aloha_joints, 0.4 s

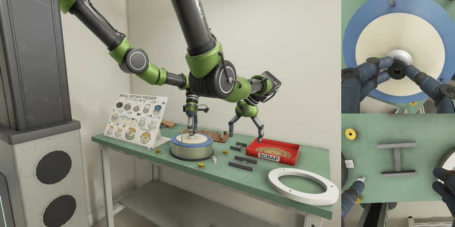R joints 13 22 70 39 -101 79, 588 -266 135, 0 -1 -100, 6 -100 1, 100, tips 0 -59 146, 12 58 147, -12 58 147. L joints -20 39 39 23 -106 40, 584 -6 112, 6 1 -100, -94 -32 -6, 18, tips 0 18 145, 12 -15 146, -12 -18 146. Torso joints 826. Base. Camera -270 -506 409, 79 58 -20, 59 -80 -1
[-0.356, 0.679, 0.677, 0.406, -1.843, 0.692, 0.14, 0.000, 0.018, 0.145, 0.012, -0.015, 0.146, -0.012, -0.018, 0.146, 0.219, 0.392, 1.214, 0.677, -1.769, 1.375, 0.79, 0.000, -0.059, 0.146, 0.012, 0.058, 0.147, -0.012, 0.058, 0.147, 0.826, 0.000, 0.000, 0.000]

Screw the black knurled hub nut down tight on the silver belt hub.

[-0.444, 0.783, 0.473, -0.165, -1.875, -0.277, 0.02, 0.000, 0.007, 0.141, 0.012, -0.008, 0.144, -0.012, -0.010, 0.143, 0.219, 0.394, 1.211, 0.677, -1.769, 1.376, 0.80, 0.000, -0.060, 0.145, 0.012, 0.058, 0.147, -0.012, 0.058, 0.147, 0.826, 0.000, 0.000, 0.000]
